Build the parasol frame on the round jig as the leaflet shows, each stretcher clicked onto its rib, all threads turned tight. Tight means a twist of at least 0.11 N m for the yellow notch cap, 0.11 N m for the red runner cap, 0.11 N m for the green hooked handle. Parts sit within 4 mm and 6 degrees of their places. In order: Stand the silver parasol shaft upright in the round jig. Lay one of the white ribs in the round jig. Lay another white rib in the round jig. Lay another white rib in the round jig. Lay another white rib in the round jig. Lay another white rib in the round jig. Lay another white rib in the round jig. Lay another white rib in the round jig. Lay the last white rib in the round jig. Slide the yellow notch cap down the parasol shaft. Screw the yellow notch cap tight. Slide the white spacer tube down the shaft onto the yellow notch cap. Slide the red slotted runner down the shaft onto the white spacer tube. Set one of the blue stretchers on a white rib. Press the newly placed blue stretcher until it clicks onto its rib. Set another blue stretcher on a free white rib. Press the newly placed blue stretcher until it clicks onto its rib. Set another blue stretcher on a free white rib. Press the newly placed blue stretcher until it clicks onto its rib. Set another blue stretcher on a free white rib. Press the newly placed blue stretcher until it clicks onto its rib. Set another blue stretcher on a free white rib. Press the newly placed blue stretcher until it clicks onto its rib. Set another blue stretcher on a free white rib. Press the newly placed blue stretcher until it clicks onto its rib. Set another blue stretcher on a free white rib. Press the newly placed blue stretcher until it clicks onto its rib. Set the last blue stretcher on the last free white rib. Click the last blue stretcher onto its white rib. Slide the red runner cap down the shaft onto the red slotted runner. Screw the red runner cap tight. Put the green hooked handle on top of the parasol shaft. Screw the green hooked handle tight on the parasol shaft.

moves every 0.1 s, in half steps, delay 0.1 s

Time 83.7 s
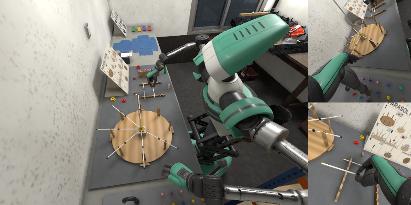C547 R492681466511597476401512503000t515537624i517555626m507543566r490541559l479540554e587624522 L523664297500600500568500427096t515512623i521394624m504394625r488393622l472396602e620610273

R484460391507532480500
R489468388508530486500
R496474384507530497500t502509497m500501499r500501499l500501499
R502480382509532507500e358506432
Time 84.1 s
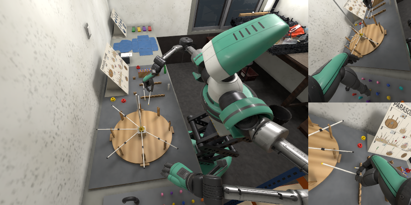C547 R489673443517596478406522526000t515537624i517555626m507543564r490542557l478541552e557628519 L523664297500600500568500427096t515512623i521394624m504394625r488393622l472396602e620610273

R508486381510532515500e362500414
R515494383513530518500
R529506386513530518500e376494368
R538516393513530517500e395474356
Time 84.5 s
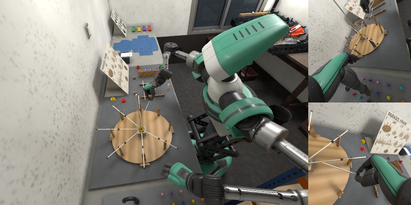C547 R491671418502599484413509548000t515537624i517555626m507544563r490542556l478541551e527629501 L523664297500600500568500427096t515512623i521394624m504394625r488393622l472396602e620610273

R541522416511526511500e427462372
R537524441508520505500e455464399
R523514472e481478445
R508506493
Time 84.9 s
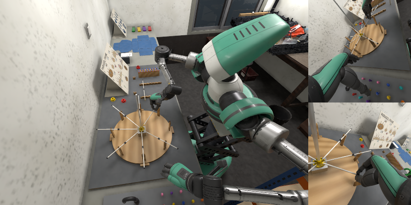C547 R498676402492599493422498563000t515537624i517555626m507544563r490542556l478541551e510622475 L523664297500600500568500427096t515512623i521394624m504394625r488393622l472396602e620610273

R501500502499500498500
R500500500
hold
R501500497500500500500
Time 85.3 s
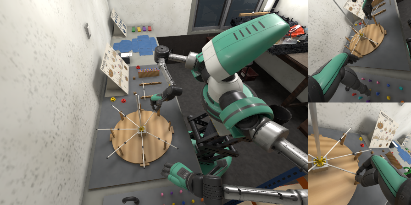C547 R498676402492599492423499563000t515537624i517555626m507544563r490542556l478541551e510622473 L523664297500600500568500427096t515512623i521394624m504394625r488393622l472396602e620610273

R499504498501504502500e497494493
R499508496503506503500e495490481
R497512493505508502500t503509497m500501499r499501499e493490475
R495512491505508502500e494488472
